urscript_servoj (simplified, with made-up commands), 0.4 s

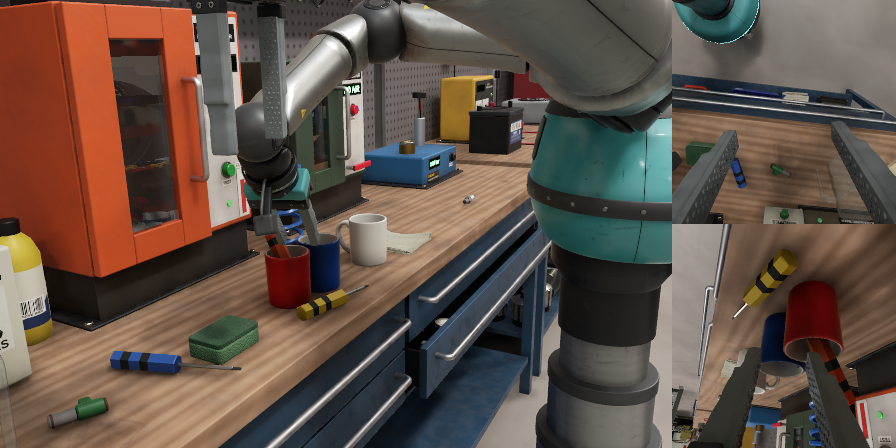R joints 100 3 -118 85 -90 103 -19, 414 -89 128, 8 -65 -75, 99 13 0, 38. L joints 127 71 -94 118 116 -111 51, 295 268 327, 0 0 -100, 0 100 0, 80. Torso joints 240. Camera 66 716 384, 32 -91 -26, -94 -33 -4
right: servoj([1.7422, 0.0542, -2.0673, 1.4822, -1.5786, 1.7894, -0.3391])
right: rq_move(134)
left: servoj([2.2118, 1.2336, -1.6451, 2.0521, 2.0233, -1.9301, 0.8955])
left: rq_move(0)
set_torso([0.240])

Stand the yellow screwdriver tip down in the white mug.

right: servoj([1.6882, 0.0989, -2.0012, 1.3623, -1.4820, 1.7568, -0.2126])
left: servoj([2.2118, 1.2328, -1.6452, 2.0528, 2.0238, -1.9299, 0.8967])
